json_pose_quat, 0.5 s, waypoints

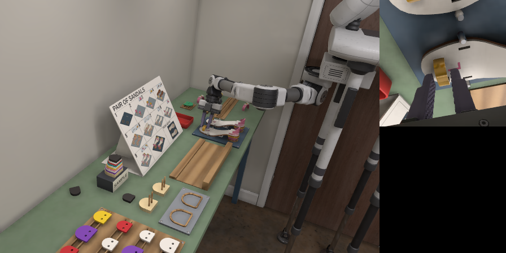R 691 156 41, 1 35 -93, -100 0 -1, 23. Base. Camera 308 1489 761, 29 -83 -47, -92 -38 11
{"arm": {"position": [0.691, 0.156, 0.041], "rotation": [0.131, -0.694, 0.697, 0.124], "gripper": 0.023}, "base": [0.000, 0.000, 0.000]}

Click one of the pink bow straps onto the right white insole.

{"arm": {"position": [0.692, 0.151, 0.080], "rotation": [0.130, -0.694, 0.697, 0.125]}}
